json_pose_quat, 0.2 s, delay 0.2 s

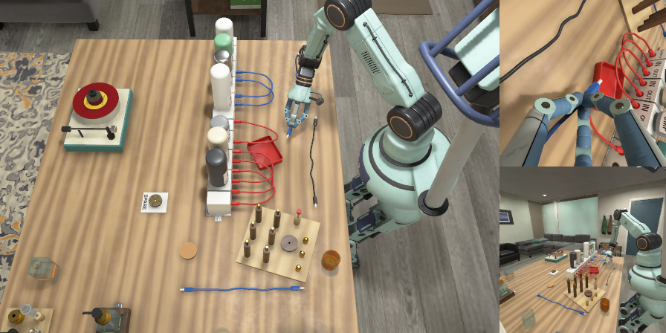R 309 -174 83, 21 63 -75, 94 9 34, 0, tips 0 -6 146, 4 3 144, -8 7 147. Base. Camera 462 810 1469, 1 -50 -87, -100 0 0
{"arm": {"position": [0.309, -0.174, 0.083], "rotation": [0.123, -0.588, -0.726, -0.334], "gripper": 0.000, "thumb": [0.000, -0.006, 0.146], "index": [0.004, 0.003, 0.144], "middle": [-0.008, 0.007, 0.147]}, "base": [0.000, 0.000, 0.000]}

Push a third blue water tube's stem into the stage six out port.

{"arm": {"thumb": [0.000, 0.006, 0.137], "index": [-0.002, -0.001, 0.138], "middle": [0.008, -0.004, 0.134]}}
